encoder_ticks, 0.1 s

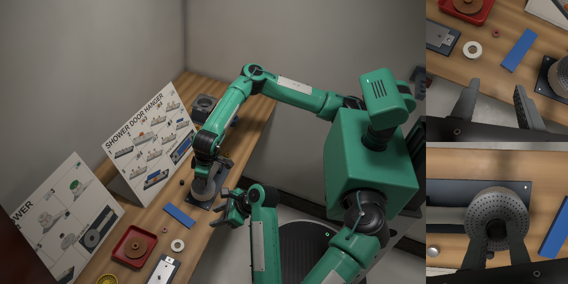R joints 101 7 -97 83 -79 86 -103, 585 70 92, 0 0 -100, 4 100 0, 24. L joints 59 53 -43 138 -126 103 63, 514 242 143, 63 -2 -78, -2 -100 1, 44. Torso joints 543. Camera 471 818 1100, 8 -68 -72, -98 -17 5
3195,2133,943,2994,1148,3022,873,24,2720,2656,1554,3621,615,3216,2766,44,543

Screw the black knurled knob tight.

3214,2131,920,2993,1170,3003,1181,0,2721,2655,1555,3620,616,3217,2766,44,543
